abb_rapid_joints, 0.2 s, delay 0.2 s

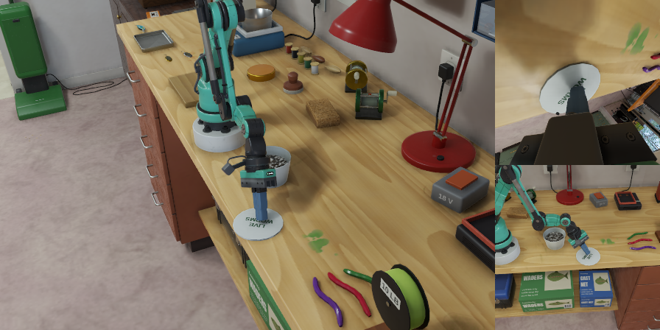R joints 63 37 162 -9 61 -110, 149 -338 900, 11 -49 -87, 74 -54 40, 0. Camera 303 -1251 1632, -16 82 -55, 99 14 -7
MoveAbsJ [62.6,36.6,161.6,-8.6,61.1,-109.9], vmax, fine, tool0;
g_MoveTo 0.0;

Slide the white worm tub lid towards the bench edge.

MoveAbsJ [63.5,44.1,154.8,-8.2,60.9,-110.9], vmax, fine, tool0;
g_MoveTo 0.3;
